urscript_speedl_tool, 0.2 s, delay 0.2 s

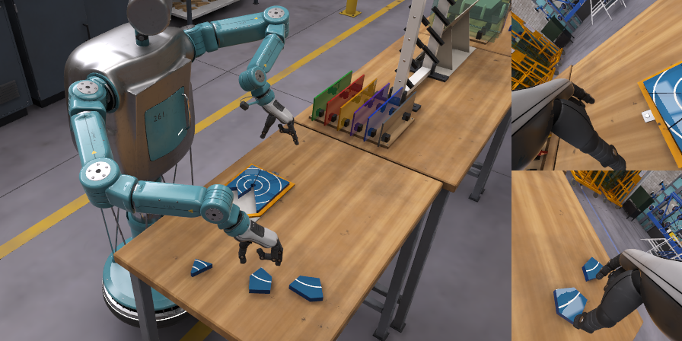R 39 936 841, 0 100 1, 100 0 -6, 49, tips 15 3 124, 16 90 125, 6 44 75. L 107 925 1371, 0 100 0, -96 0 29, 72, tips 15 12 123, 15 -105 124, 6 -44 74. Base. Camera 1028, 2 61 79, 100 -3 0

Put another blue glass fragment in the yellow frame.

speedl(in_tool([-0.001, -0.001, 0.081, 0.00, 0.00, -0.04]), a=5) # right
rq_move(126) # right
set_thumb([0.000, 0.000, 0.000]) # right
set_index([0.000, 0.000, 0.000]) # right
set_middle([0.000, 0.000, 0.000]) # right
speedl(in_tool([0.000, 0.000, 0.000, 0.00, 0.00, 0.00]), a=5) # left
rq_move(64) # left
set_thumb([0.000, 0.000, 0.000]) # left
set_index([0.000, 0.000, 0.000]) # left
set_middle([0.000, 0.000, 0.000]) # left
set_base([0.000, 0.000, 0.00])
